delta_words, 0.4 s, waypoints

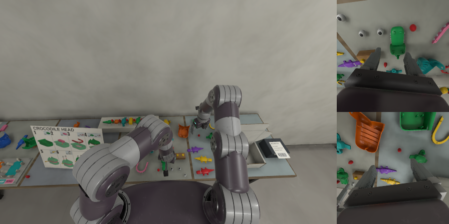R 211 769 499, 0 100 1, 92 -1 40, 94. L -8 832 315, 0 98 22, -97 -5 23, 65. Base. Head -2 49. Camera 892, 0 76 65, 100 0 0

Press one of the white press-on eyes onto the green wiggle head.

R right 0 L right 26 up 7 near 22 tipnear 12 cw 22 tipleft 2 B500500500
